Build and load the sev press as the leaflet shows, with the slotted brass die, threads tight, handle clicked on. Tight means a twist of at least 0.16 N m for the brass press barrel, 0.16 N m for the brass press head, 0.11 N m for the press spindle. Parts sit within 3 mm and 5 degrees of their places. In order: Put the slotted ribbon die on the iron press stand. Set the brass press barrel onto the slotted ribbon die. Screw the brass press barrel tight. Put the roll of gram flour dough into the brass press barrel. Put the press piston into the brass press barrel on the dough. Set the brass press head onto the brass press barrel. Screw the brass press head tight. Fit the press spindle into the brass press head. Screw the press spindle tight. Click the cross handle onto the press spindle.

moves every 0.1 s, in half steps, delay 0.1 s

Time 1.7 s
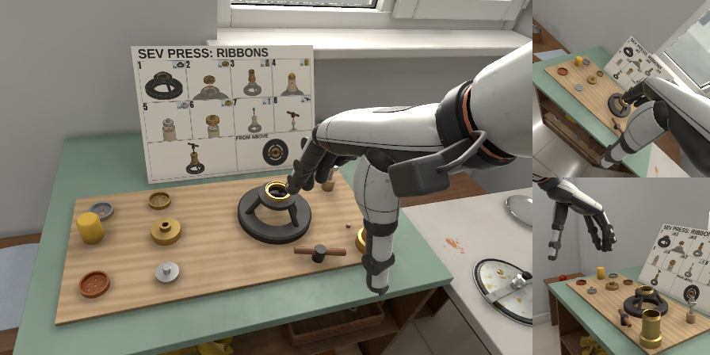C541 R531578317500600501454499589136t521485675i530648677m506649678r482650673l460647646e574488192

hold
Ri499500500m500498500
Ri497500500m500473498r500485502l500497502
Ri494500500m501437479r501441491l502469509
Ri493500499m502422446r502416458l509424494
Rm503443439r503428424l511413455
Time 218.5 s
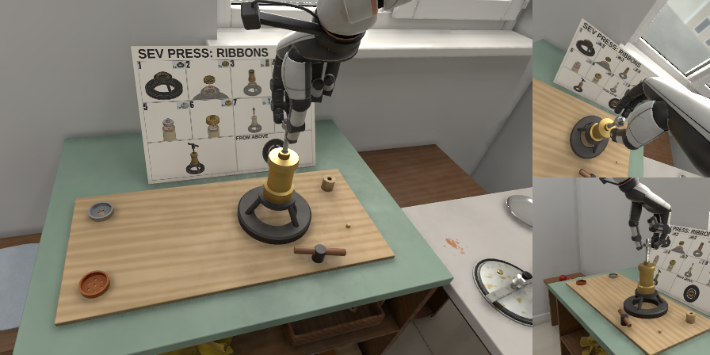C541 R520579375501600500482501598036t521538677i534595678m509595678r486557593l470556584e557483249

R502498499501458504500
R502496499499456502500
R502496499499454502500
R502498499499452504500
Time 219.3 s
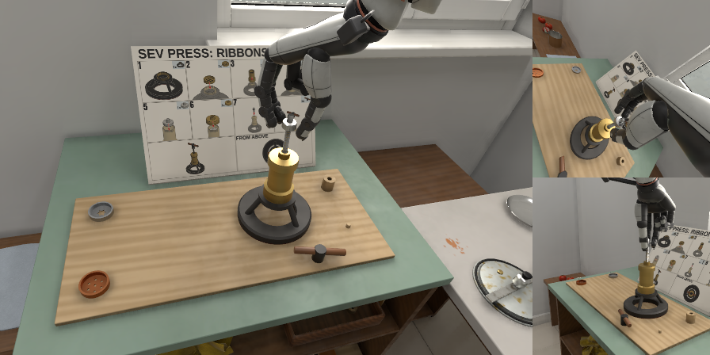C541 R520579375501600500421501561036t521538677i534595678m509595677r486557593l470556584e563488258

R502498499499430502500
R502500499497432503500
R501500498497436503500
R501500498497458503500
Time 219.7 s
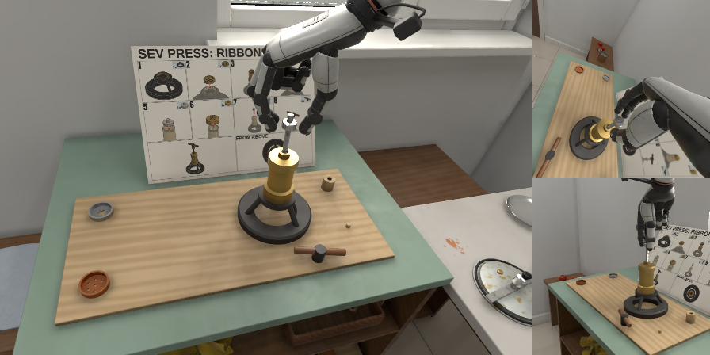C541 R520579375500600501401500512036t521538677i534595678m509595677r486557593l470556584e564501271

R501500496496484501500
hold
hold
Rt500503500m500499501
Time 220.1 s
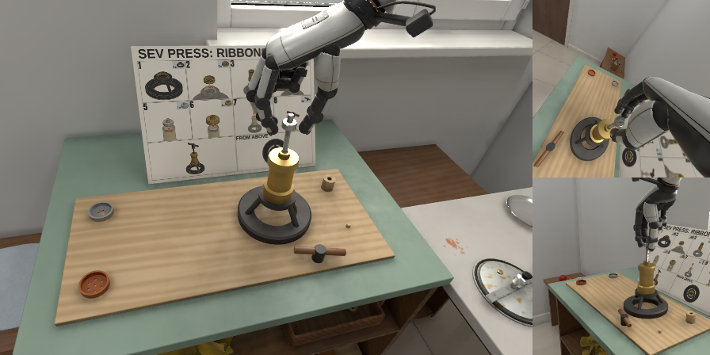C541 R520579375500600500400500499036t521538677i534595678m509595677r486557593l470556584e564509277

Rt500506500i500496501m500496501
Rm500495500
Rt500505499i500495500m500494499
Rt500501500i500493500m500494500
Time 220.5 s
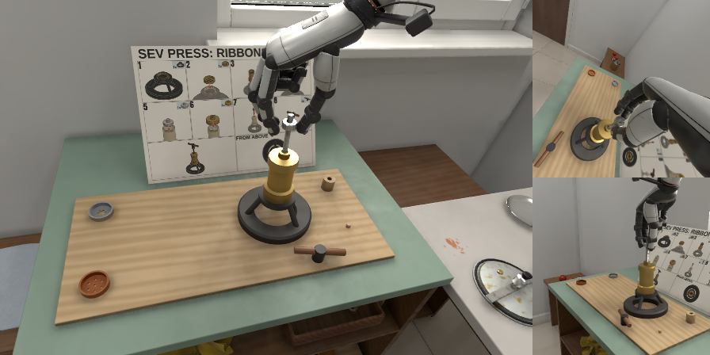C541 R520579375500600500400500500027t521543677i534591679m509591678r486557593l470556584e564510278

Ri500493500m500495500
Ri500494500m500495500
Ri500493500m500494500
Ri500493500
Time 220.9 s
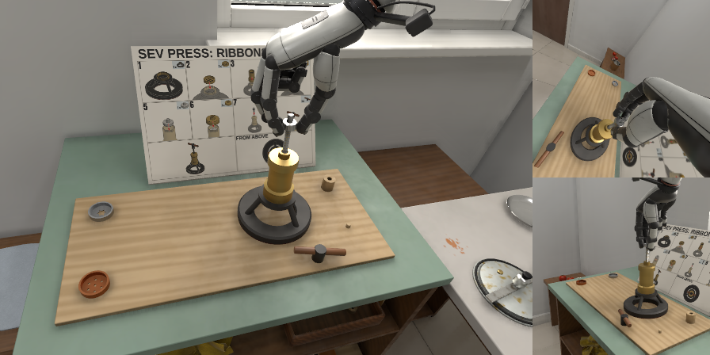C541 R520579375500600500400500500021t521543677i534585679m509585678r486557593l470556584e564510278

Rt500504499i499498499m500499499
Rt501512497i498497498m500497498r500501498l500500498
Rt502519495i498494497m499494497r500500496l500500496
R502498499502502499500t502521494i498491497m499491496r500500496l501500496
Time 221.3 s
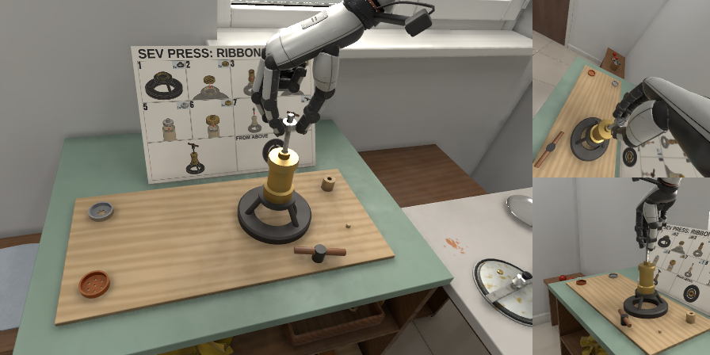C541 R520579375500600500400500500018t521544677i534583678m509584678r486557592l470556583e564510278

R500498500502522499500r500500496l501501496
R499496498500548500500i498489496m500491496r500500496l501501496
R499496498500562500500r500501496
R499496498502568499500r500501496l500501497
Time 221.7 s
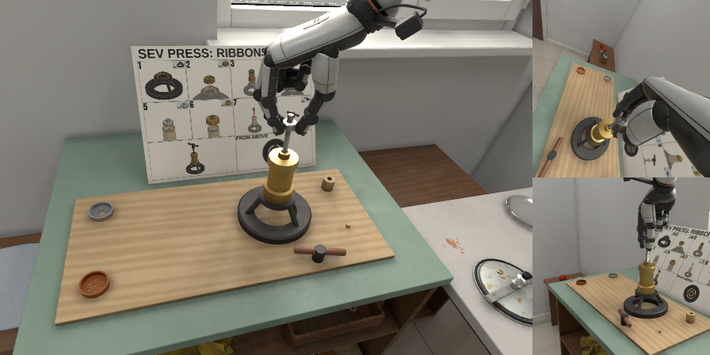C541 R520579375500600499403500523016t521545676i534582678m509583678r486557587l470557578e564503273

R501496498504572499500r500501496l500501497
R501496498504570499500
R499496498504562499500r499501497l500501497
R499496498504554499500
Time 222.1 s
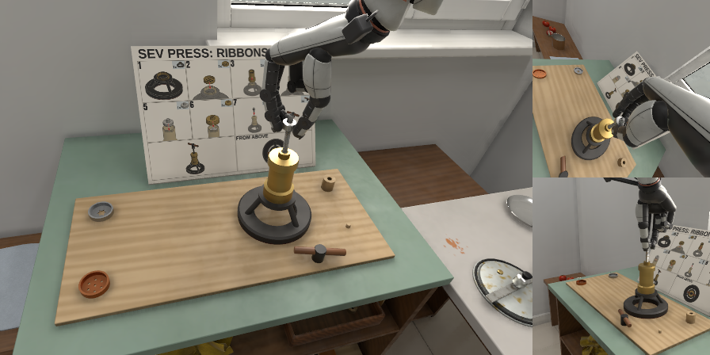C541 R520579375500600499423500564016t521545676i534582678m509583678r487558583l470558575e563489259

R501496498501550498500
R501496498501548498500r500502499l500501499
R501498498503546497500
R501498498503544497500
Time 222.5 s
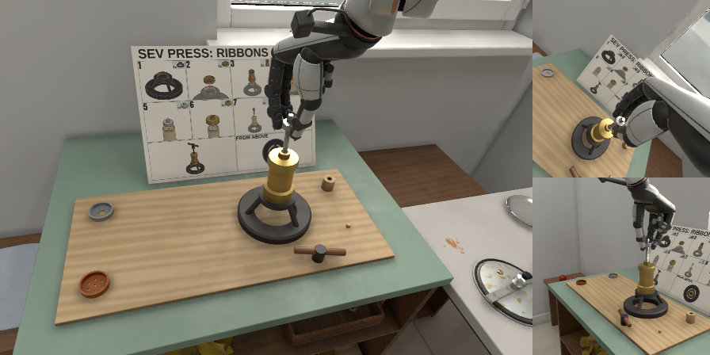C541 R520579375499600499458500591016t520545676i534582678m509583678r486559580l469559573e561484252

R499496498501542496500r499502499
R501496498499544496500
R501498498501544498500
R501496498501546498500
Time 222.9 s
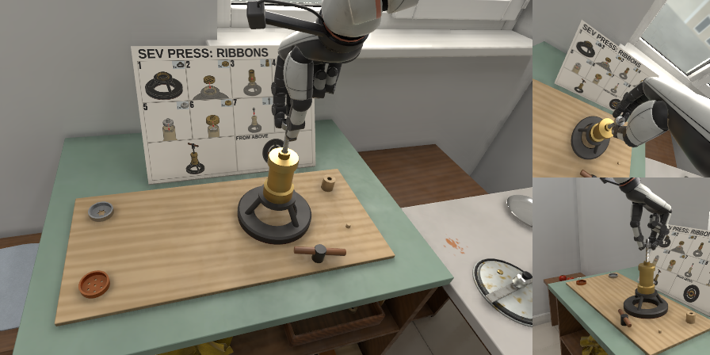C541 R520579375499600499486501599015t520546676i534582678m509583678r486561580l469560572e558483249

R501496498501548496500
R500496500501550496500
R502496499499564496500
R502496499499576496500
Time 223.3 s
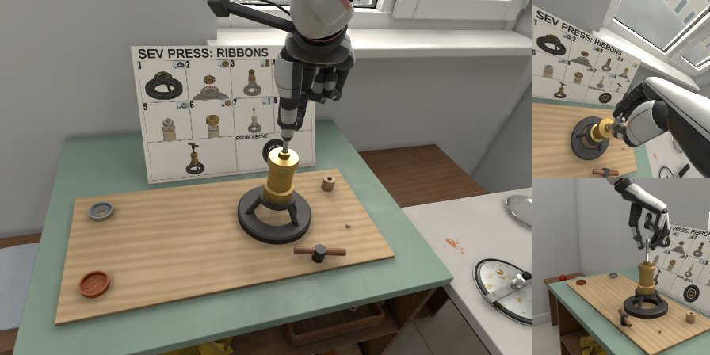C541 R520579375499600500521500598016t520546676i534582678m509583678r485561580l469560572e554484249

R501496498501580496500
R501496498501582496500
R499496498499580496500
R499496498497570497500t504519495
